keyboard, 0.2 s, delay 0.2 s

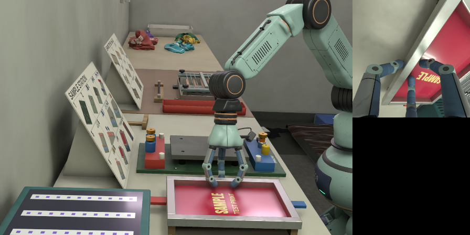R 146 514 1100, 1 97 -25, 2 -25 -97, 40, tips 0 -28 147, 24 14 146, -24 14 146. Base. Camera 561, 1 30 95, 100 -5 0

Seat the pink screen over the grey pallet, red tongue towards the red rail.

> x8 index -2 -1 0 middle 2 -2 0
